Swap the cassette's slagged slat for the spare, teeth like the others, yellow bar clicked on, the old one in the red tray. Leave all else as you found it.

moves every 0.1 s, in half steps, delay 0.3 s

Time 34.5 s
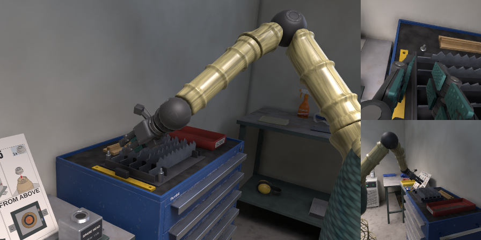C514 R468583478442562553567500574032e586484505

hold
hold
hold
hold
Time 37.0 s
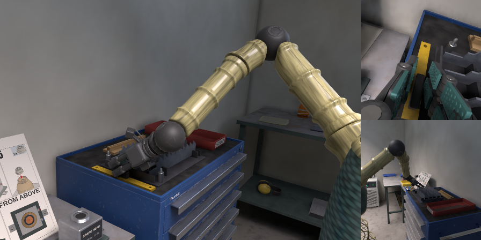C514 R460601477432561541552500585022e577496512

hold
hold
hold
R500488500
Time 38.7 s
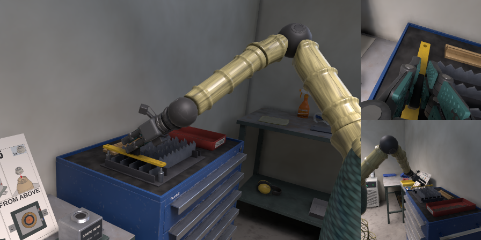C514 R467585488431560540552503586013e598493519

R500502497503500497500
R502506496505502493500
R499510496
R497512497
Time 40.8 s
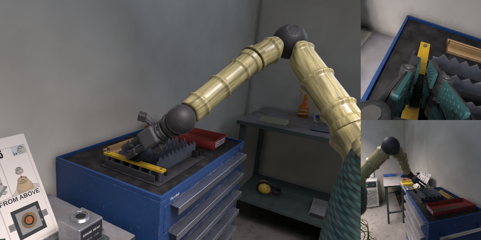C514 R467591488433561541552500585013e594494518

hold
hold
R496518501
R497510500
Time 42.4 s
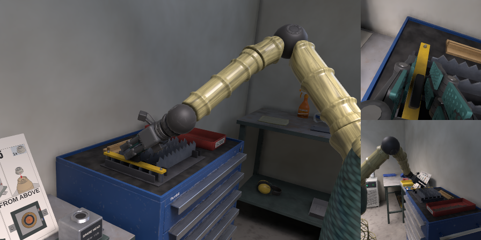C514 R467590488433561542552500585025e594494518

R523442484
R535432480500500500540
R544432472500500500540e557460482
R541442475500500500540
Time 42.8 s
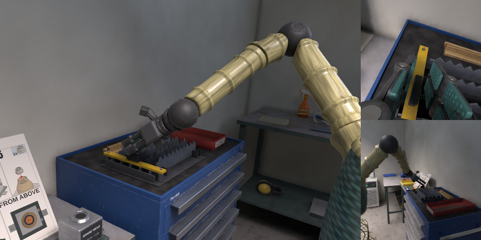C514 R469584487433561541552500585025e597492517

R528460480502500499526
R515480490
R505494496499500498500
hold
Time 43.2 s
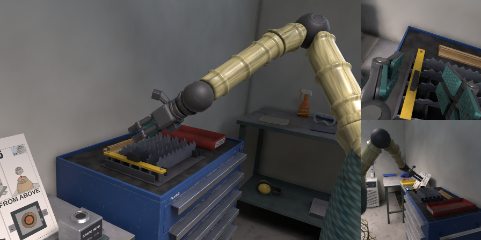C514 R478571481432561541552500585070e608484514

hold
hold
hold
hold
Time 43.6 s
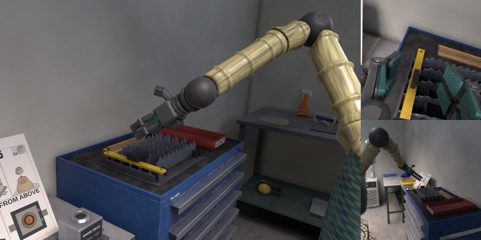C514 R479569481433562541552500585070e611483513

hold
hold
hold
hold
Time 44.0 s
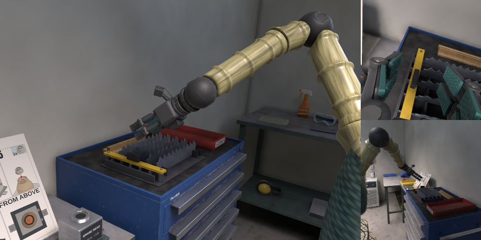C514 R479569481433562541552500585070e611483513

hold
hold
hold
hold
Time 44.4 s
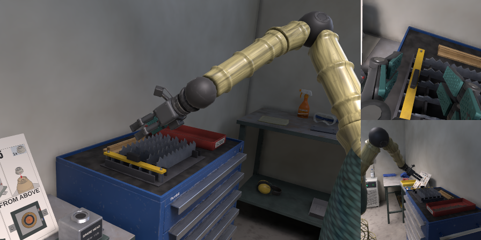C514 R479569481433562541552500585070e611483513

done
